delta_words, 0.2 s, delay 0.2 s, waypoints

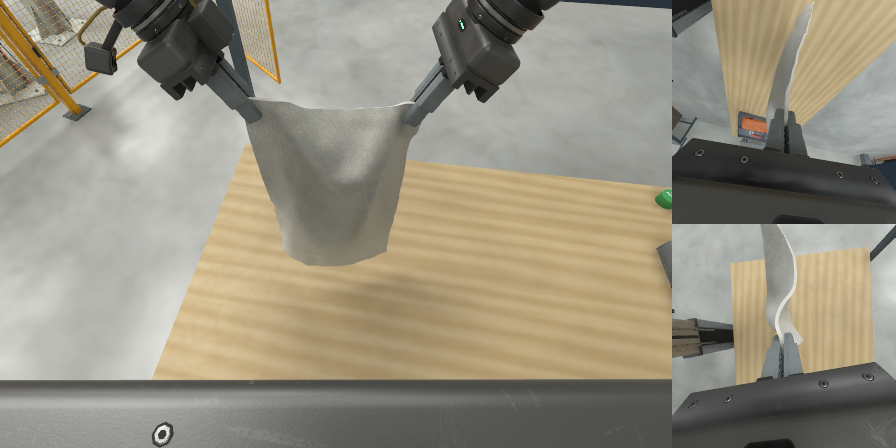R 99 279 341, -45 89 -1, -2 1 100, 3. L -106 273 340, 49 87 -1, 2 0 100, 3. Base. Head 0 58. Camera 820, 0 85 53, 100 0 0

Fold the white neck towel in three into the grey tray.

R right 3 up 7 away 1 cw 1 tipright 2 close 3 L right 1 up 1 ccw 2 close 3 B500500500
